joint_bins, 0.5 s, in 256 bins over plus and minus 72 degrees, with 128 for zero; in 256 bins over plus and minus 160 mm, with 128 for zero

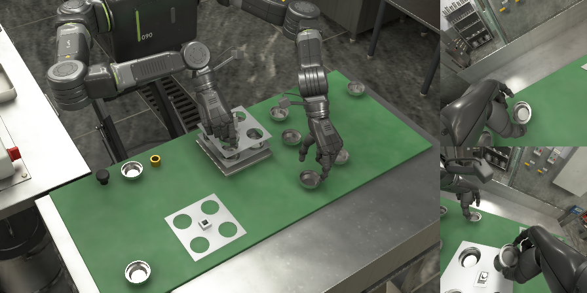R joints 100 27 -87 105 -122 86 -82, 534 -37 138, 6 20 -98, 96 -26 1, 33, tips 15 14 125, 15 79 125, 6 44 65, -10 41 58, -22 41 52. L joints 90 24 -82 62 67 -58 45, 700 119 75, 0 -20 -98, -100 1 0, 44, tips 15 -6 125, 15 -87 126, 7 -44 74, -10 -40 66, -21 -39 60. Torso joints 246. Base. Camera 1326 -574 1079, -58 38 -72, 54 84 1

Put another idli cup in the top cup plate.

127 126 127 129 127 129 130 47 128 128 128 128 128 128 128 128 128 128 128 128 128 128 128 128 128 128 128 128 128 128 116 128 128 128 128 128 128 128 128 128 128 128 128 128 128 128 128 128 128 128
